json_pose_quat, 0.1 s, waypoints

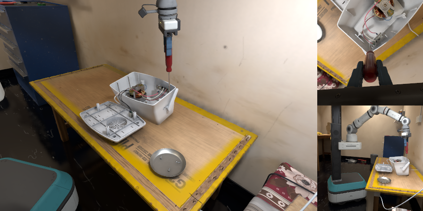R 471 -581 327, 12 -6 -99, 91 42 8, 25. Base. Camera -262 -711 528, 83 18 -52, 23 -97 4
{"arm": {"position": [0.471, -0.581, 0.327], "rotation": [0.065, 0.540, 0.839, 0.007], "gripper": 0.025}, "base": [0.000, 0.000, 0.000]}

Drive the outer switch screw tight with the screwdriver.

{"arm": {"position": [0.474, -0.582, 0.324], "rotation": [0.061, 0.740, 0.669, 0.024], "gripper": 0.000}, "base": [0.000, 0.000, 0.001]}
